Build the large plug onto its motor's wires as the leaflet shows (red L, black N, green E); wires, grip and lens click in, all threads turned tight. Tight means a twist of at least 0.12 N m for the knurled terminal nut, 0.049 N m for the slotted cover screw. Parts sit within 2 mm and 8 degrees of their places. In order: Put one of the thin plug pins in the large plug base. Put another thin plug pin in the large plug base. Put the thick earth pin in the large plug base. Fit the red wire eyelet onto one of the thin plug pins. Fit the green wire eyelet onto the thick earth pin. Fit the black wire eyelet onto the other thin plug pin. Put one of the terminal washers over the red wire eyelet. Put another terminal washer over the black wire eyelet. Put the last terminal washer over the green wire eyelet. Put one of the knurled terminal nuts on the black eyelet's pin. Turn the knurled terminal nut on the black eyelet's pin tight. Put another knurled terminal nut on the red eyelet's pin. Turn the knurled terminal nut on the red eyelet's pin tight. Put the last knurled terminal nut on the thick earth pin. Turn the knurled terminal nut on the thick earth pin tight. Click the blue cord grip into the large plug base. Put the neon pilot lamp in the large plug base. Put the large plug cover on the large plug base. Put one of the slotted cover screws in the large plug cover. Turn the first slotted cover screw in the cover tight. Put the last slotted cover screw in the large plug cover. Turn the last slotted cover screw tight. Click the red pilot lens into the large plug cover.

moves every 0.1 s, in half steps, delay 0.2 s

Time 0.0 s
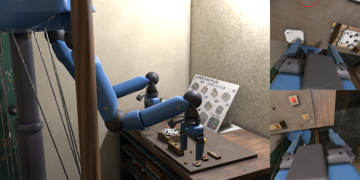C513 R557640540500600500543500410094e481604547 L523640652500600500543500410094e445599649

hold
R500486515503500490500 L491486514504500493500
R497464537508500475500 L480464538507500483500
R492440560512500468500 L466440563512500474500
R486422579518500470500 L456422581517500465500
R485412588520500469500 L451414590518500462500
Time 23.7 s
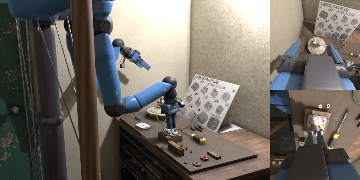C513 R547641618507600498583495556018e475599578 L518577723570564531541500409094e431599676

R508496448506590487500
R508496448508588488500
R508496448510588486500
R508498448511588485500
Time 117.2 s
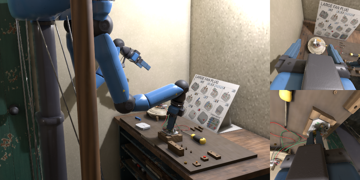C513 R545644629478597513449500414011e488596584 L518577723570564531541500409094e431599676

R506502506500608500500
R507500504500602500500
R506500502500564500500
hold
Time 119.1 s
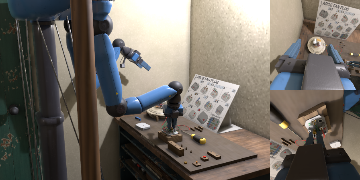C513 R547643630495597525402500482014e479598579 L519579720568567531541501409094e431599676

R528432435492464466500 L532570390486502533460
R536418417484452455500 L530570390485502535460
R541412408479448452500 L530570390485502535500
R542410406474448450500 L530570390484502533500
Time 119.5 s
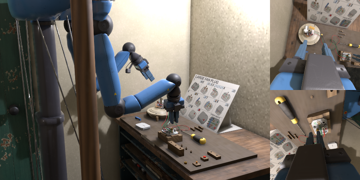C513 R551632622508597522407515466014e477599577 L525594699551583523540501408054e436598673

R542408404469448451500 L531570392483502528500
R542406404465450451500 L533570393484502524500
R542404406460452454500 L532568390484502531500
R542404406457454455500 L528568389483502541500
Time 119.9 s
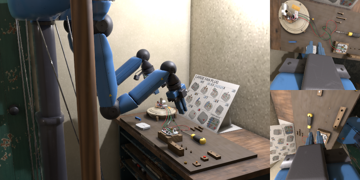C513 R561609599540591512443535426014e472599573 L532612672526596512539501408017e449595668

R542406404455456457500 L530568390483502541500
R540410410452460458500 L531566392483502535500
R533426428460470467500 L528558402484500531500
R522444448470480476500 L525550412485500527500
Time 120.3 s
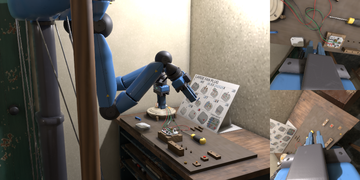C513 R569588578566575504483519403014e474599572 L539627647498600501538502407017e466587660

R514462467478488485500 L521544427487500521500
R507482485490496493500 L517540446489500515500
L512528468491500508500
L506512487
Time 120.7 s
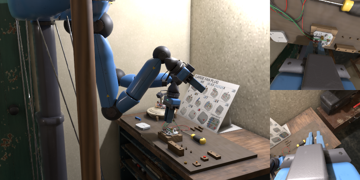C513 R574578568576565499499500400014e476599571 L543639629478597493537502407017e480575653

hold
hold
hold
hold
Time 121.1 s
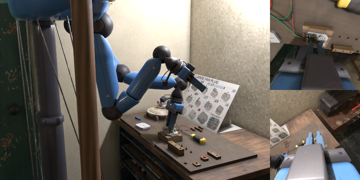C513 R574577568577564499498500400014e475599571 L544641626476597491537500407017e482574653

hold
L502504501500500500497
L502506501500502500500
L502508501
